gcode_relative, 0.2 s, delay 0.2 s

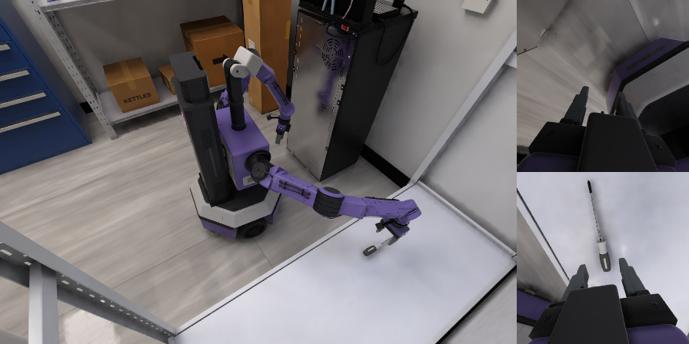R 489 -609 280, -3 0 -100, 7 -100 0, 58. L 339 144 296, -19 -3 -98, -70 -70 16, 51. Base. Camera -203 -854 1312, 24 61 -76, 92 -40 -3

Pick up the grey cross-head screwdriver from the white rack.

T1 G91 G1 X0.0 Y0.0 Z0.0 A0.0 B0.0 C0.0 S51.4
